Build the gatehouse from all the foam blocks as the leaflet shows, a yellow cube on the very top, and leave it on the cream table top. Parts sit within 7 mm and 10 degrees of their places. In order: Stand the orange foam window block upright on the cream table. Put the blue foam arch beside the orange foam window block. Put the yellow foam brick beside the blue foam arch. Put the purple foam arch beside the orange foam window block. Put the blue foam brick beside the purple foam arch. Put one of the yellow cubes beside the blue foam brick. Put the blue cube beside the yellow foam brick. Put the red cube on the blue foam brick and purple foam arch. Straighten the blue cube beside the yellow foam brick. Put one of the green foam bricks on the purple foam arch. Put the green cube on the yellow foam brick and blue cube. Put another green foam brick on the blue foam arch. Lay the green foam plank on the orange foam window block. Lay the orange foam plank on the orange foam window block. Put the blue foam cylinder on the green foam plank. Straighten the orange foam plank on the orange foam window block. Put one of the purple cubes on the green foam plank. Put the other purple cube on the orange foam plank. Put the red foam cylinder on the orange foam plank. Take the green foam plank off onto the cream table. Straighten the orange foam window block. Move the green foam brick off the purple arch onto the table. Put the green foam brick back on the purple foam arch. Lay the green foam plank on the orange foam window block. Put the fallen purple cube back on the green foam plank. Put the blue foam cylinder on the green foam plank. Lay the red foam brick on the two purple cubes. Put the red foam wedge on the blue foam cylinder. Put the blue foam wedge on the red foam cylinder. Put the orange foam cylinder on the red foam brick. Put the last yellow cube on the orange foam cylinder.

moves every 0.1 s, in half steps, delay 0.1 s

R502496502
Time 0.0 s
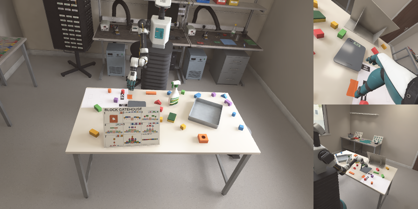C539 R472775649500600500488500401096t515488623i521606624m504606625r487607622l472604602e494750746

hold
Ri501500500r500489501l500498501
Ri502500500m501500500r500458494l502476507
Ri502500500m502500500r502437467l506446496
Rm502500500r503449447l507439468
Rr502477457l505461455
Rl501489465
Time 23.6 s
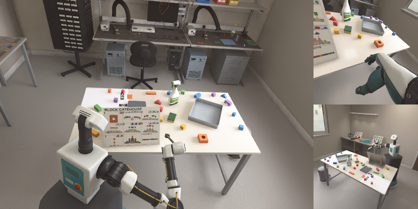C539 R558780476472595516564506577086t515496624i524597625m506597625r490540566l478540560e548766375

B535454543
B533456540
B531458538
B528463535
B526465532
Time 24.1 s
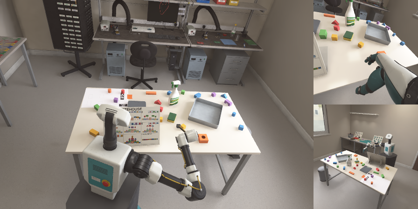C539 R574780500470595512552506585086t515496624i524597625m506597625r490540566l478540560e579766398

B524469529
B521472525
B518476522
B515480518
B512484515
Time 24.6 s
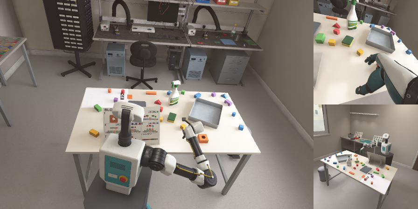C539 R582780516469595509545506589086t515496624i524597625m506597625r490540566l478540560e596766415

B509488511
B505492507
B502496503
hold
hold
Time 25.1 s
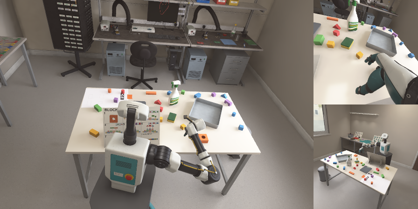C539 R583780520469595509543505590086t515496624i524597625m506597625r490540566l478540560e600765419

hold
hold
R514496502499510496500
R531494504497520492500
R549492503495530491500
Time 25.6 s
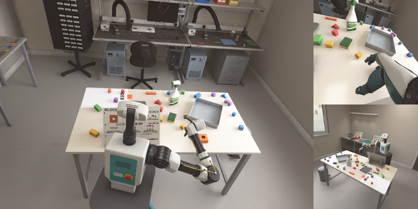C539 R588780520472596510550505587086t515496624i524597625m506597625r490540566l478540560e599768421

R559490506494536489500
R565490505494540485500
R566490507494540485500
R565490505494542485500
R568490507494542485500
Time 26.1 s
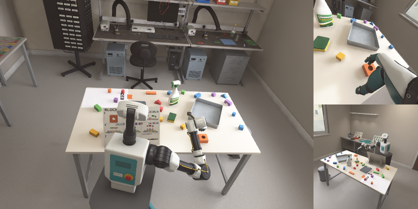C539 R604778522486598513575502566086t515496624i524597625m506597625r490540566l478540560e590780435

R567492505494542485500
R567492505492540485500
R567490505492540485500
R566490507492540485500
R568492509484534486500
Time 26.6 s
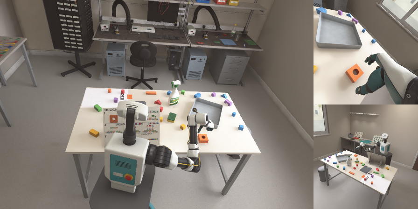C539 R621777524500600509592497538086t515496624i524597625m506597625r490540566l478540560e580784452

R568494511474528487500
R569502515464522491500
R561514518460520491500
R535532521461518493500
R505546522461516493500
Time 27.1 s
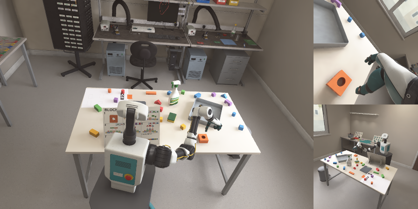C539 R635781527504598479598500521086t515496624i524597625m506597625r490540566l478540560e573775472

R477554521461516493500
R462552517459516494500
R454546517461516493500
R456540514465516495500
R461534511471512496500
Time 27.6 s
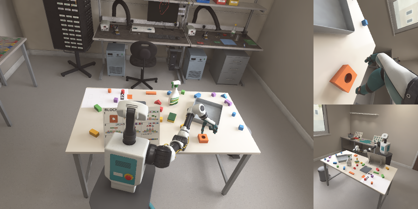C539 R626793530503586449600501508086t515496624i524597625m506597625r490540566l478540560e561770485

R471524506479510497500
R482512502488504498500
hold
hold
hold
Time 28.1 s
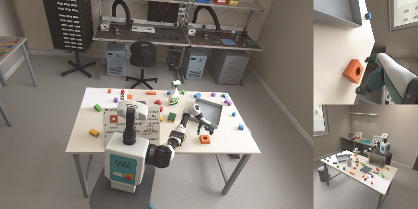C539 R624795530503582443600500505086t515496624i524597625m506597625r490540566l478540560e558767488

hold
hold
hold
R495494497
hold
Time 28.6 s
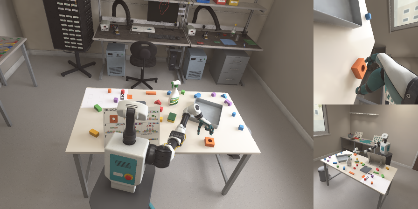C539 R624795531503582443600500505086t515496624i524597625m506597625r490540566l478540560e558767488

hold
hold
R517496477500504500500
R538496454500510500500
R561496429500514500500
R572496419500516500500
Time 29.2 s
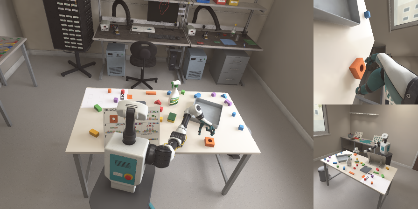C539 R628795525501582443600500501086t515496624i524597625m506597625r490540566l478540560e562769485

R579496412500516498500
R577496413500516498500
R568496424500514500500
R554494438500512500500
R531494463
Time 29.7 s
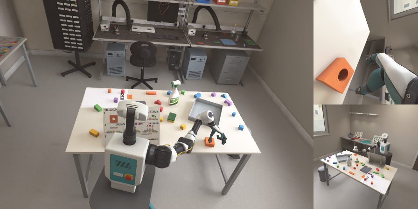C539 R647795505493582443599500488086t515496624i524597625m506597625r490540566l478540560e575770475

hold
R497496496
hold
hold
B503503500
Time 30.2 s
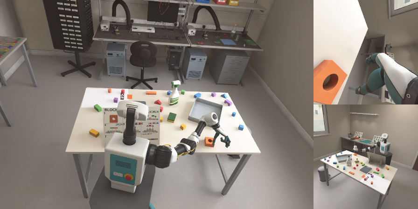C539 R648795503492582443599500487086t515496624i524597625m506597625r490540566l478540560e576770474

B511513500
B521525500
B529534501
B530535501
B525529501
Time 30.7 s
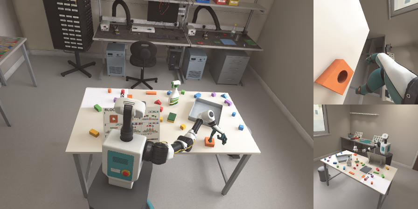C539 R637795517493582443599500487086t515496624i524597625m506597625r490540566l478540560e565770488

B515517500
hold
hold
hold
hold
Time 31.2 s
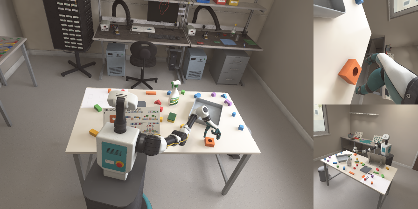C539 R636795520492582443599500487086t515496624i524597625m506597625r490540566l478540560e563770491

hold
hold
hold
hold
R497496496
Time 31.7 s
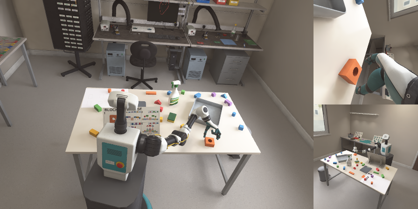C539 R635795521493582443599500487086t515496624i524597625m506597625r490540566l478540560e562770492

hold
hold
hold
hold
R498496498 B497496500
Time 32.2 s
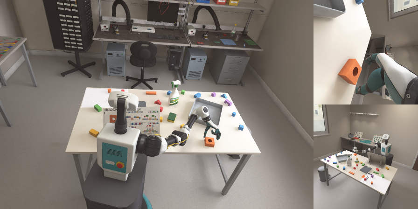C539 R635795521493582443599500487086t515496624i524597625m506597625r490540566l478540560e562770492

B492490500
B487483500
B482476500
B478470500
B474466500
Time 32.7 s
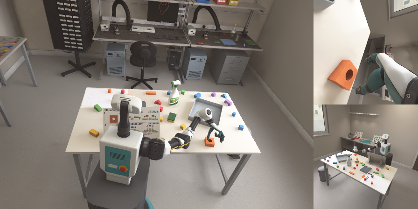C539 R644795510493582443599500487086t515496624i524597625m506597625r490540566l478540560e571770482

B472464500
B471463500
B472463500
B474466500
B477470500
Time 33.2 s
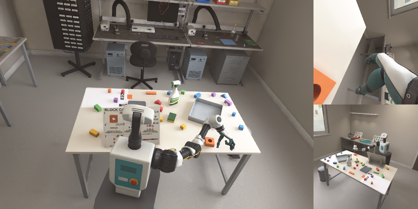C539 R660795492492582443599500487086t515496624i524597625m506597625r490540566l478540560e586770465

B481475500
B486481500
B492489500
hold
hold
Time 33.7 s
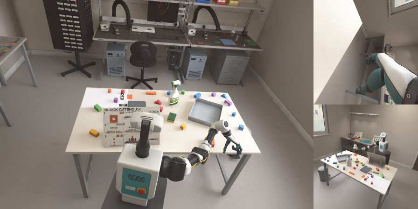C539 R665795486492582443599500487086t515496624i524597625m506597625r490540566l478540560e592770457

hold
hold
hold
R491496505510500499500
R478494515520500497500
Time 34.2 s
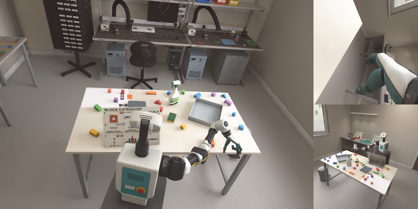C539 R665795487493583444599500487086t515496624i524597625m506597625r490540566l478540560e592770457

R469492524530500496500
R466492529536500495500
R464492531540500497500
R462494531542500496500
R462494531542500496500
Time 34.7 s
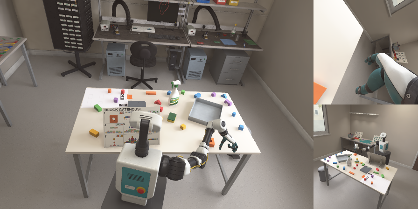C539 R656795496497596474599500487086t515496624i524597625m506597625r490540566l478540560e591778451

R462494531542500494500
R462494531542500494500
R462496531542500496500
R462496533542500496500
R462496533542500496500
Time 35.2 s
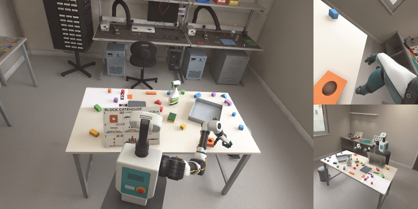C539 R649795504501600504599500488086t515496624i524597625m506597625r490540566l478540560e590786443

R462496533542500496500
R462498531542500496500
R462498531540500497500
R462498531540500497500
R464498531540500495500
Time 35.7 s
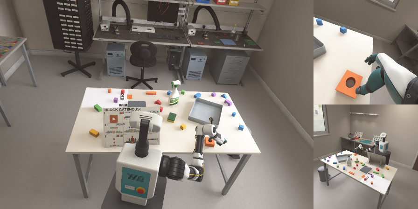C539 R640795515505592540599501487086t515496624i524597625m506597625r490540566l478540560e586793436

R466498529538500495500
R471500524532500496500
R478498517524500499500
R487498510
R494496503506500499500
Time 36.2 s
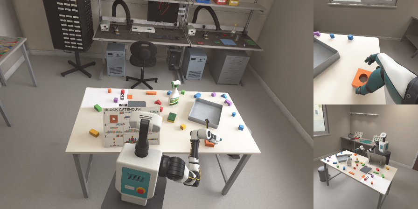C539 R635795520507582557599501487086t515496624i524597625m506597625r490540566l478540560e582798431

hold
hold
hold
R498508500495502495500
R496520501490504489500
R494532501488504484500
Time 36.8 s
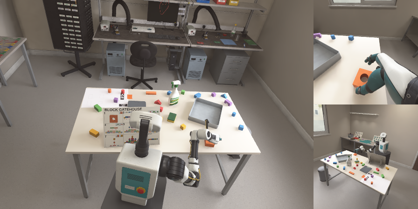C539 R635796520509582556599498486086t515496624i524597625m506597625r490540566l478540560e579799432

R494534501490504483500
R496538499492504489500
R498536498
R498530498
R498522498
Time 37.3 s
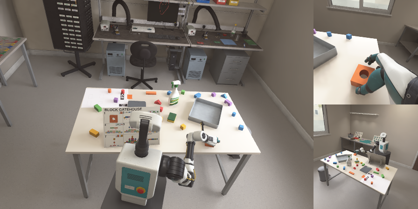C539 R635805520518585550598489484086t515496624i524597625m506597625r490540566l478540560e574802432

R498510498
R498502498
hold
hold
hold
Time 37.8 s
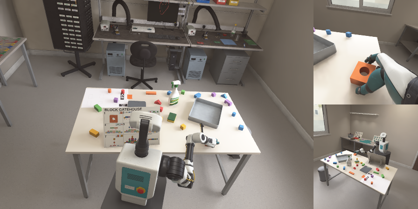C539 R635808520518585550598489484086t515496624i524597625m506597625r490540566l478540560e573802431

Rt500506500i500495500m500495500
hold
Rt500505500i500495500m500495500
Rt500505500i500495500m500495500
Rt500505500i500495500m500495500
Rt500505500i500495500m500495500
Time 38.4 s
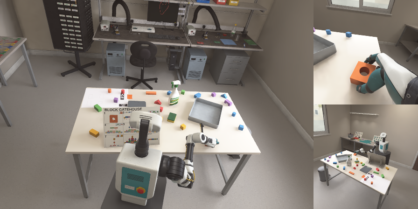C539 R635808520518585550598489484069t515505624i524589625m506588625r490540566l478540560e573802431

Rt500505500i500495500m500495500
Rt500501500i500499500m500499500
Rt500506500i499498500m500498500r500500499l500500499
Rt500511500i499496500m500497499r500500497l500500497
Rt500513500i499494500m500495499l501500497
Rr500500497
R498486498t501513500i500493500m500494500r500500497l501501498
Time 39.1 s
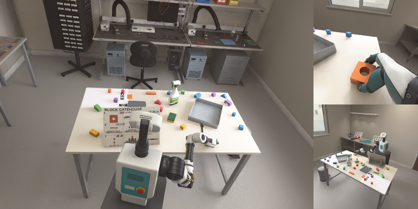C539 R635808520518585550598489484066t515506624i523588625m506587625r490540563l479540557e573802431

R498470498l501500498
R500458500498496498500r500500497l500500498
R500456502494490499500r500500497l500500498
R501464504486482500500
R503476504480474501500m500494499r500501497l500501498
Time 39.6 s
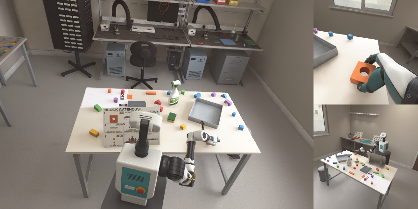C539 R635801520515587547599488490066t515507624i524588625m506587625r490540559l479540554e576800434

R503484504476466501500
R503488504474464502500
R501488504474464500500r500501499l500501498
R501490504474464500500
R501490506474464500500
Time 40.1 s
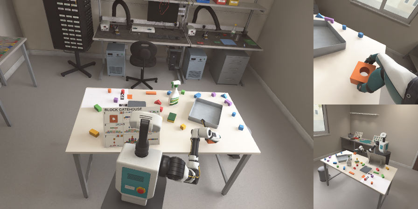C539 R635799521503595530597490521066t515506624i524588625m506587625r490541557l478542551e582796436

R501490506474464502500r499501499
R501490506476466501500
R503490506476464501500
R501492506476464501500
R501492506476464501500
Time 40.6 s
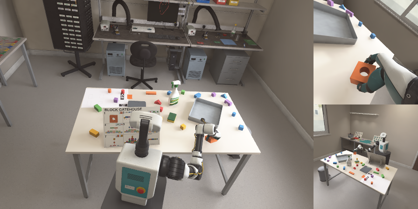C539 R636798522496599510587499550066t515506625i524588625m506587625r490542556l478542551e587790441

R501492506476464501500
R501492506476464501500
R501492506476464501500
R499494506476464501500
R499494506478462501500
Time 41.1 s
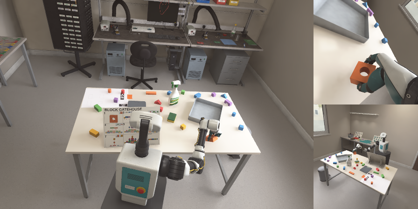C539 R637798523495599486566514574066t515506625i524588625m506587625r490542556l478542551e588783449

R499494506484460500500
R499494504490460501500
R500494502496458501500
R500494502500458500500
R500494502502456500500
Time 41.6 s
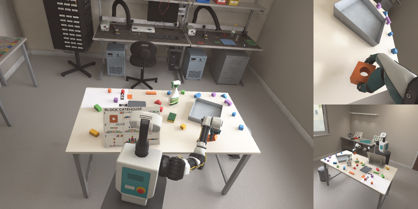C539 R637797524500598478540520589066t515506625i524588625m506587625r490542556l478542551e590779451

R498494502502456500500
R500494502502456500500
R500494502502458500500
R498494502502456502500
R498494500504456501500
